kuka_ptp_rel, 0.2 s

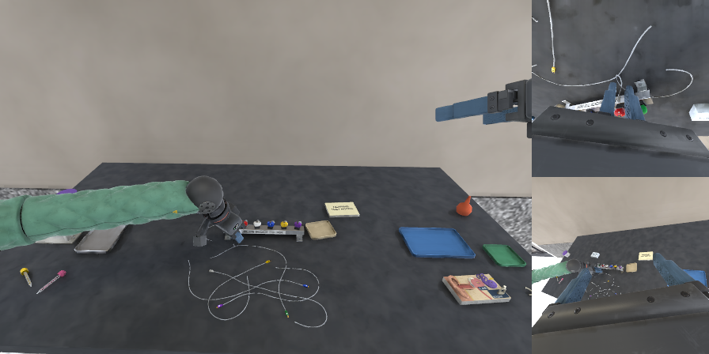R joints 67 66 -35 137 76 -64 -137, 631 -222 446, 71 55 -45, 53 -83 -18, 110. L joints 70 57 -82 119 -117 66 33, 733 214 28, 36 -21 -91, 52 85 0, 16. Torso joints 655. Camera 150 16 589, 85 16 -51, 18 -98 0

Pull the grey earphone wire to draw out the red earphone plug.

L: PTP_REL {A1 0.03, A2 0.00, A3 0.03, A4 -0.03, A5 0.14, A6 0.06, A7 -0.05}
L: GRIP(0.2)
